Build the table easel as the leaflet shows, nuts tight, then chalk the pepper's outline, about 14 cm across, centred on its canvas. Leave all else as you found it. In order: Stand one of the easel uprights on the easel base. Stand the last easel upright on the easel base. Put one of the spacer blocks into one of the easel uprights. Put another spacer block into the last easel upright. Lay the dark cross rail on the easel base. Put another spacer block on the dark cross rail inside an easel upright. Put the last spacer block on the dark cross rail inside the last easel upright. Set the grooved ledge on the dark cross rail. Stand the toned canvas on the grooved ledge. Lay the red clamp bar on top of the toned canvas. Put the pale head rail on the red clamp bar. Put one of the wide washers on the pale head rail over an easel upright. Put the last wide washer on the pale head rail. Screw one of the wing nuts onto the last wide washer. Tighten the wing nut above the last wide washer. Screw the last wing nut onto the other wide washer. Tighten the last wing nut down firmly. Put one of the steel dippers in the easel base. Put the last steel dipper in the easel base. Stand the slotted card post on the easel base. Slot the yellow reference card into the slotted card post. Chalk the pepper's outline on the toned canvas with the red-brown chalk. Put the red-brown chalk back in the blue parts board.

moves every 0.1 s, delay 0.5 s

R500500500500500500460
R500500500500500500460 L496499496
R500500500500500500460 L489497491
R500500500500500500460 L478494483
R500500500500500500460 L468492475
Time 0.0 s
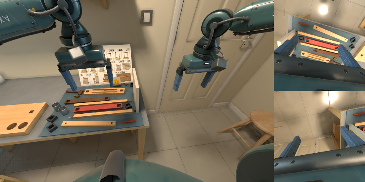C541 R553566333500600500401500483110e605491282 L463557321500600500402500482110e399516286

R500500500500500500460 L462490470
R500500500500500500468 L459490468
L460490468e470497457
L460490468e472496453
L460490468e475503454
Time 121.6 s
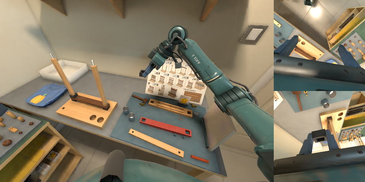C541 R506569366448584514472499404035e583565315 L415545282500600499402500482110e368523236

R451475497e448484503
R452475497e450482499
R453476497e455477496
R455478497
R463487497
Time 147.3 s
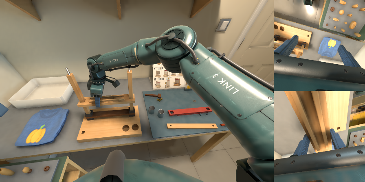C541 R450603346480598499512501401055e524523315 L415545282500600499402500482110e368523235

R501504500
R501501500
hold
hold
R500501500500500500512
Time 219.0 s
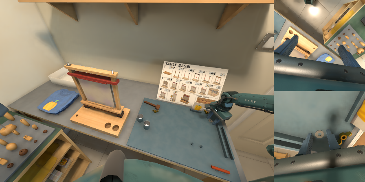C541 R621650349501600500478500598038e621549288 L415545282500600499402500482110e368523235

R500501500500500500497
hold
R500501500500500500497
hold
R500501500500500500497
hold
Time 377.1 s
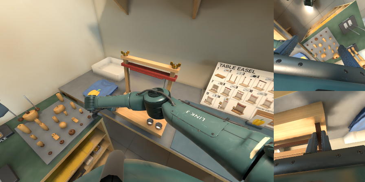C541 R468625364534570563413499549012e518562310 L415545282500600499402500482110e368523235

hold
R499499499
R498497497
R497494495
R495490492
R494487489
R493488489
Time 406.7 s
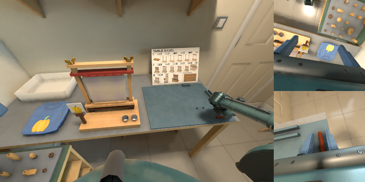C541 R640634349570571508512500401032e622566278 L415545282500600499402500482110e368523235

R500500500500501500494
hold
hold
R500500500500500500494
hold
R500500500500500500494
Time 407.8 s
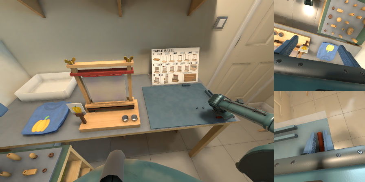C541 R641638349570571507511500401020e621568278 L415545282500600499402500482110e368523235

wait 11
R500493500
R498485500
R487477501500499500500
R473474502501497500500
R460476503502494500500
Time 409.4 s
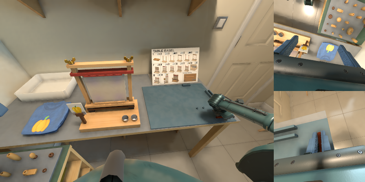C541 R641638349570571507511500401011e621568278 L415545282500600499402500482110e368523235

R453480503503492500500
R451482505504489500500
R450483506505486500500
R449483506505484499500
R449482505505484499500
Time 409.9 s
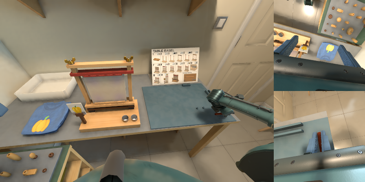C541 R633628349569571510514501401011e622564278 L415545282500600499402500482110e368523235

R448482505506484498500
R449482505506485498500
R449482505506485498500
R448482505506485497500
R448482504507485497500
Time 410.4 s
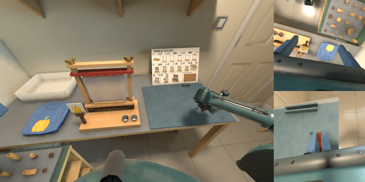C541 R606617352564569533538509408011e621565279 L415545282500600499402500482110e368523235

R448482504507485497500
R448482503507485496500
R447482502507485495500
R448482501507486496500
R448483500507486496500
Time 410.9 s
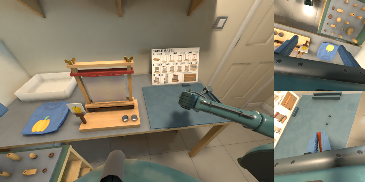C541 R578607354554561558563517424011e615571285 L415545282500600499402500482110e368523235

R447483499508486495500
R447483499508486495500
R447483498508487495500
R447483497509487494500
R447484496509487494500e466498518
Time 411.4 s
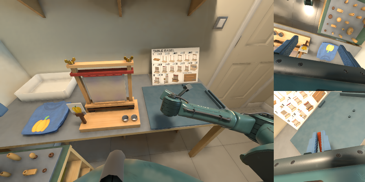C541 R550597355539549578582520446011e603578295 L415545282500600499402500482110e368523235

R446483496509487494500
R446483496509487494500
R447484495510488494500
R447484494510488494500
R447484494510488494500
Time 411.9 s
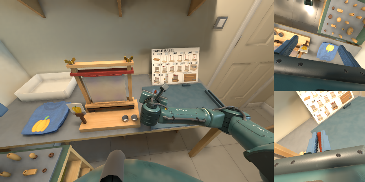C541 R521588353522532592594518471011e585581305 L415545282500600499402500482110e368523235

R446483494510489494500
R447484494509490494500
R448485495507492496500
R452486498505495497500
R464490505
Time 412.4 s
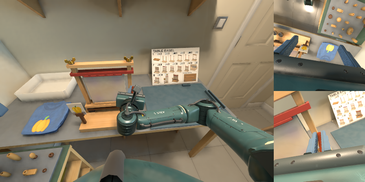C541 R492579350503513599599509496011e566579313 L415545282500600499402500482110e368523235

R478494512e484491501
R490498515500499500500
R497499513
R500500508
hold
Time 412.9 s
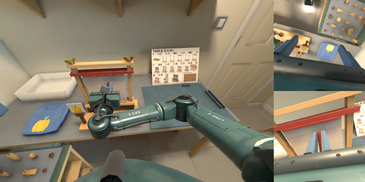C541 R465571348490499600600500510011e544575315 L415545282500600499402500482110e368523235

hold
hold
hold
R500501504
R499501507
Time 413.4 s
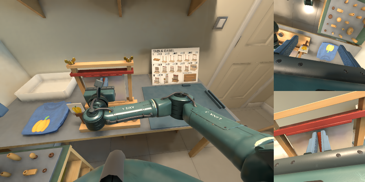C541 R460570353489499599599500511011e540572315 L415545282500600499402500482110e368523235

R499500508
R499500507
R499501506
R498502505
R498504503
R498507502
R498508502
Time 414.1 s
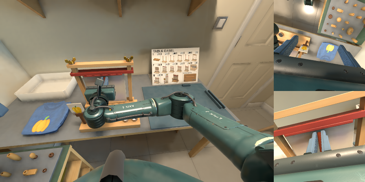C541 R460570356489499599599500511011e540572315 L415545282500600499402500482110e368523235

R499507502
R499505502
R498504502
R496502502
R494501502
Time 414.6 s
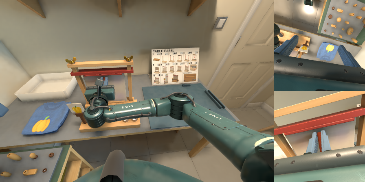C541 R459571357489498599599500511011e540572315 L415545282500600499402500482110e368523235

R493499502
R493498501
R494498501
R494498501
R493497501
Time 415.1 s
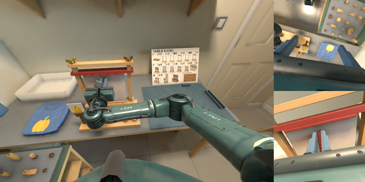C541 R458573357490499599599500510011e539573314 L415545282500600499402500482110e368523235

R493497502
R493498502
R493498501
R493498501
R493499501
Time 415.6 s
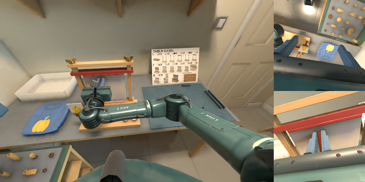C541 R455572356490499599599500510011e535572314 L415545282500600499402500482110e368523235

R493500501
R493501501
R493502501
R493503501
R494504501
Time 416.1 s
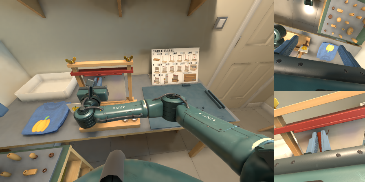C541 R452571356490499599599500510011e532572313 L415545282500600499402500482110e368523235

R494504501
R495505501
R495505502
R496506502
R496506501
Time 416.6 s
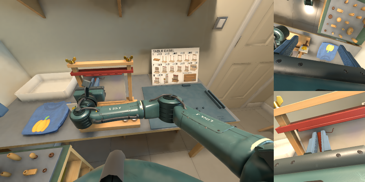C541 R449572356490498599599500510011e530572312 L415545282500600499402500482110e368523235

R496506501
R496506502
R496507502
R497507502
R497507502
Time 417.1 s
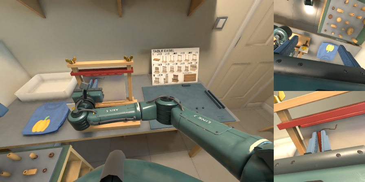C541 R446574356489498599599500511011e527572311 L415545282500600499402500482110e368523235

R497508502
R498508501
R498508501
R498507502
R498507502
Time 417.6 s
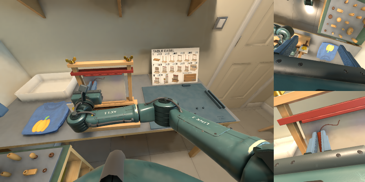C541 R444576355489498599599500511011e525574309 L415545282500600499402500482110e368523235

R499507502
R500508502
R500508502
R500508502
R500508502
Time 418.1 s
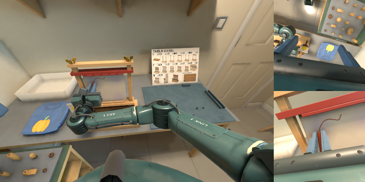C541 R443579355489498599599500511011e524575308 L415545282500600499402500482110e368523235

R500507502
R500505502
hold
hold
hold
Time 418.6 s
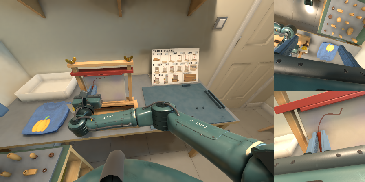C541 R443583355489498599599500511011e524576307 L415545282500600499402500482110e368523235

R501503502
R501506502
R502507502
R502507502
R502507502
R502508502
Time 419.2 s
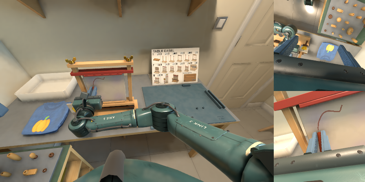C541 R443584355489498599599500511011e524576307 L415545282500600499402500482110e368523235

R503508502
R503508502
R503507502
R502507502
R502507502
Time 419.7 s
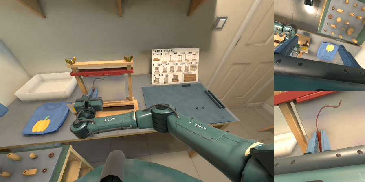C541 R443587355489498599599500511011e524578306 L415545282500600499402500482110e368523235

R503507502
R503507502
R503508502
R502508502
R502507502
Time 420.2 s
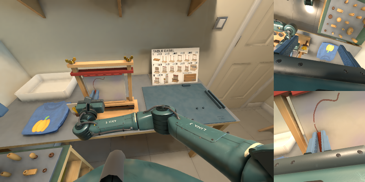C541 R444590355489498599599500511011e525579306 L415545282500600499402500482110e368523235

R502507502
R503507502
R503507502
R502507502
R502507502
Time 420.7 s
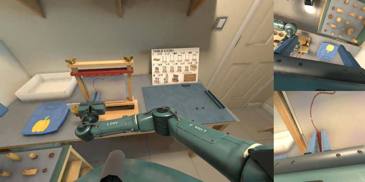C541 R445594355489498599599500511011e525581305 L415545282500600499402500482110e368523235

R502507502
R502507502
R502507502
R502507502
R502507502
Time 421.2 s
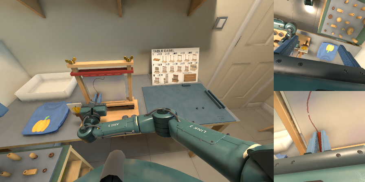C541 R446596355489498599599500511011e526582304 L415545282500600499402500482110e368523235

R502507502
R502507502
R502507502
R502508502
R502508502
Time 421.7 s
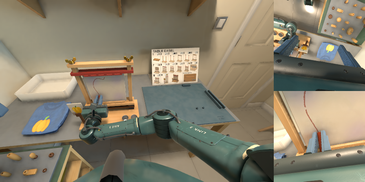C541 R447599355489498599599500511011e526583304 L415545282500600499402500482110e368523235

R502507502e500499501
R502506502
R503506502
R504507502
R505506502
